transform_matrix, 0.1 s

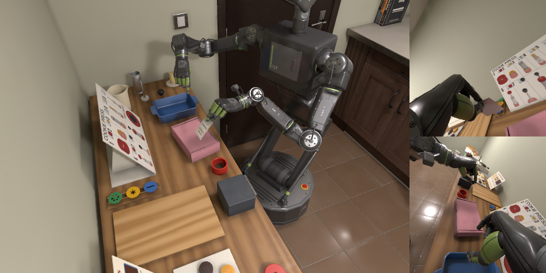R 440 -292 190, 1 11 -99, 66 74 9, 35, tips 15 12 125, 15 82 125, 6 43 74, -10 40 66, -21 39 60. L 533 -32 200, 77 -18 -62, -61 8 -79, 0, tips 15 -39 123, 17 -49 125, 6 -45 63, -10 -42 56, -22 -42 51. Base. Camera 1098 662 942, -45 -58 -68, -76 65 -6
right matrix: -0.748 0.664 0.006 0.440 0.660 0.743 0.114 -0.292 0.072 0.089 -0.993 0.190; gripper: 0.035; thumb: 0.015 0.012 0.125; index: 0.015 0.082 0.125; middle: 0.006 0.043 0.074; ring: -0.010 0.040 0.066; little: -0.021 0.039 0.060
left matrix: -0.186 -0.615 0.766 0.533 -0.981 0.075 -0.178 -0.032 0.052 -0.785 -0.617 0.200; gripper: 0.000; thumb: 0.015 -0.039 0.123; index: 0.017 -0.049 0.125; middle: 0.006 -0.045 0.063; ring: -0.010 -0.042 0.056; little: -0.022 -0.042 0.051
base: 0.000 0.000 0.000

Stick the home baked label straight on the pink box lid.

right matrix: -0.748 0.663 0.007 0.440 0.660 0.743 0.113 -0.291 0.070 0.089 -0.994 0.190
left matrix: -0.145 -0.594 0.791 0.527 -0.987 0.028 -0.160 -0.092 0.073 -0.804 -0.591 0.175; thumb: 0.016 -0.046 0.120; index: 0.019 -0.040 0.121; ring: -0.010 -0.041 0.057; little: -0.021 -0.042 0.051
